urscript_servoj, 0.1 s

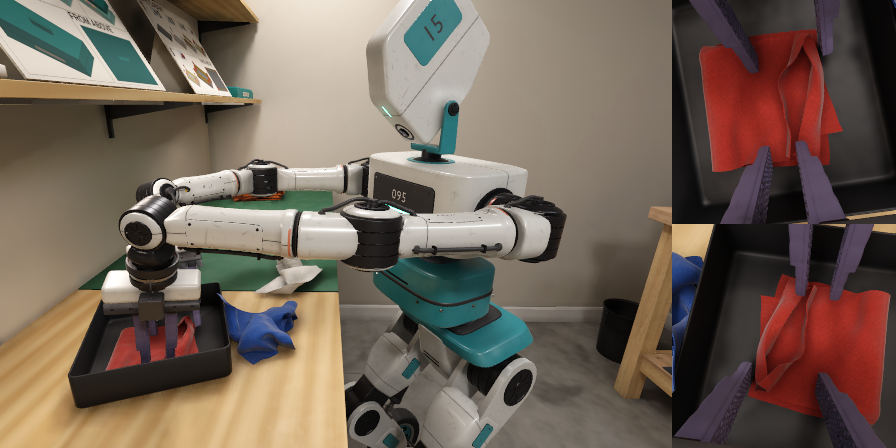R joints 90 23 -87 57 -73 80 -49, 602 -91 24, 0 39 -92, 99 -12 -5, 68. L joints 94 -3 -93 29 -77 83 -70, 639 15 31, 6 -20 -98, -98 18 -10, 26. Torso joints 223. Base. Camera 631 612 443, -45 -84 -31, -88 47 2
servoj([1.5720, 0.3975, -1.5156, 0.9953, -1.2694, 1.3973, -0.8627]) # right
rq_move(119) # right
servoj([1.6464, -0.0489, -1.6242, 0.4979, -1.3400, 1.4526, -1.2177]) # left
rq_move(203) # left
set_torso([0.223])
set_base([0.000, 0.000, 0.0000])

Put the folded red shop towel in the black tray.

servoj([1.5660, 0.3906, -1.5182, 0.9788, -1.2671, 1.4036, -0.8674]) # right
servoj([1.6351, -0.0472, -1.6286, 0.5039, -1.3454, 1.4395, -1.2139]) # left
set_base([0.000, 0.000, -0.0003])
